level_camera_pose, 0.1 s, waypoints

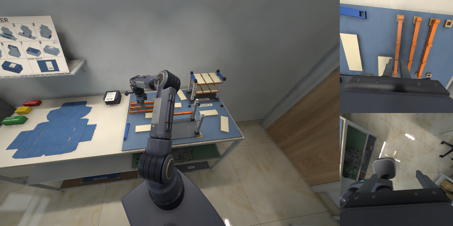R 512 328 -62, 0 100 0, 61 0 -80, 110. L -212 638 627, 0 100 -1, -12 1 99, 19. Base. Head 53 49. Camera 725, 0 75 66, 100 0 0
R628582235500600500561500420110 L447659407500600499488501599019 B500500500 E500500

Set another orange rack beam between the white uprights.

R628582234 L446661408500600500487500599019 E499500
